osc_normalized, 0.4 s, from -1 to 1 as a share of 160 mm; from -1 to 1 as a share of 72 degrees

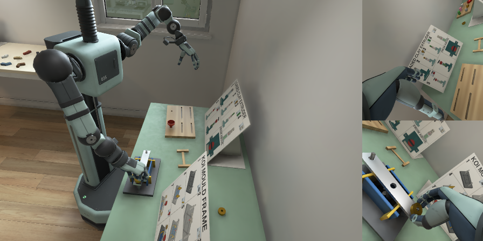R 470 -283 87, 1 1 -100, 91 41 1, 27, tips 14 19 104, 21 59 105, 5 59 106, -9 36 47. L 400 298 330, 0 0 -100, -100 0 0, 81, tips 13 10 103, 18 -89 104, 3 -89 105, -11 -90 102. Base. Camera 826 -722 792, -32 73 -60, 90 43 6

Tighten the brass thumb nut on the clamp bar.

[0.002, -0.003, -0.002, 0.000, 0.000, 0.000, 0.17, -0.007, -0.018, 0.000, -0.004, 0.031, 0.001, 0.000, 0.014, -0.001, 0.000, -0.007, 0.019, 0.001, -0.002, 0.000, 0.000, 0.000, 0.000, -1.00, 0.000, 0.000, 0.000, 0.000, 0.000, 0.000, 0.000, 0.000, 0.000, 0.000, 0.000, 0.000, 0.000, 0.000, 0.000]
